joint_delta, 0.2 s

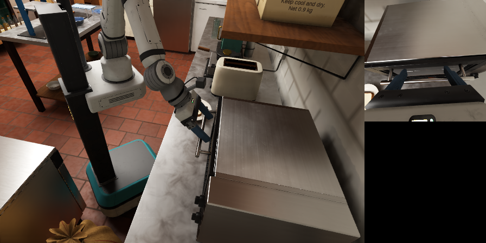R joints 94 27 109 72 35 71, 142 -606 1072, 51 -48 -72, -69 -72 -1, 96. Torso joints 567. Camera -214 -952 1525, 44 60 -67, 83 -55 5

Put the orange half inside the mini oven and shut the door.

R512481508475514521504
